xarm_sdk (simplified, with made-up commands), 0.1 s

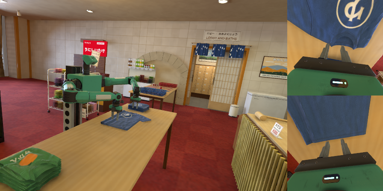R 574 -224 80, -1 0 -100, 100 -1 -1, 38. L 577 220 83, 0 1 -100, -100 2 0, 38. Base. Camera 1246 -1415 593, -33 92 -20, 93 35 10
right.set_servo_cartesian([573.9, -223.7, 80.0, -179.7, 0.0, 89.6])
right.set_gripper_position(294)
left.set_servo_cartesian([576.6, 219.9, 83.0, 180.0, 0.5, -90.9])
left.set_gripper_position(296)
base.move(0.0, 0.0, 0.0)

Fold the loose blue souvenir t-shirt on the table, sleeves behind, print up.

right.set_servo_cartesian([598.5, -223.4, 72.1, -179.9, 0.0, 89.6])
left.set_servo_cartesian([601.5, 217.8, 75.1, 180.2, 0.5, -90.9])
base.move(0.1, 0.1, 0.0)
